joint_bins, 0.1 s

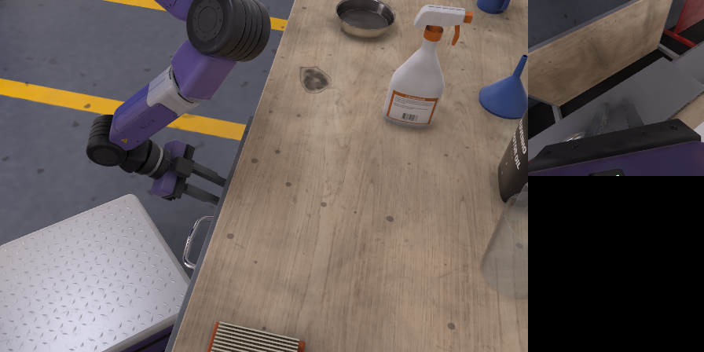R joints 78 95 147 128 119 96 19, 369 -355 44, 71 -36 -60, 65 66 37, 32. Torso joints 389. Camera -37 -1061 972, 40 55 -73, 84 -54 6

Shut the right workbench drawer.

115 123 123 125 141 141 140 73 126
